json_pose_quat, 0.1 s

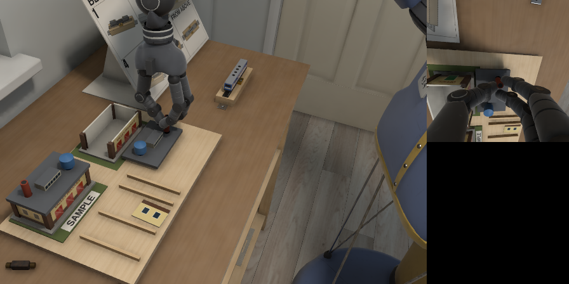R 677 -64 71, -7 15 -99, -95 29 11, 0, tips 0 -11 176, 15 15 179, -15 5 176. Camera 562 670 667, 0 -74 -67, -100 -6 6
{"arm": {"position": [0.677, -0.064, 0.071], "rotation": [0.016, -0.589, 0.804, 0.082], "gripper": 0.000, "thumb": [0.000, -0.011, 0.176], "index": [0.015, 0.015, 0.179], "middle": [-0.015, 0.005, 0.176]}}

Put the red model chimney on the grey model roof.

{"arm": {"position": [0.677, -0.064, 0.069], "thumb": [0.000, -0.004, 0.173], "index": [0.015, 0.006, 0.176], "middle": [-0.015, 0.006, 0.176]}}
